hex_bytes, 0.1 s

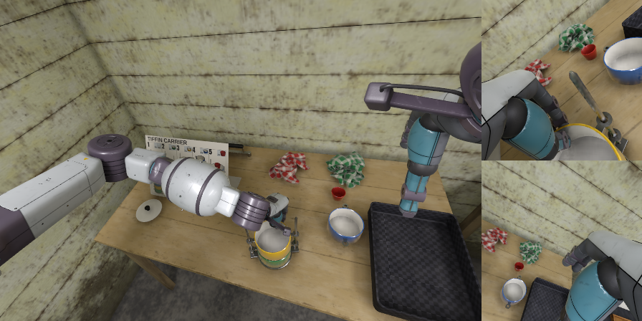R 226 303 245, 0 100 0, 47 0 88, 119, tips 21 -14 152, 30 130 154, 6 130 155. L 19 734 415, -1 100 -2, -48 -2 -88, 0, tips 22 -48 152, 30 -65 154, 6 -62 154. Base. Camera 858, -11 70 71, 99 15 0

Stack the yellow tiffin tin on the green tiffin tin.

8008008008008008000008008008008008008008008008007FE803821800800800FFB800800800800800800800800800800800800
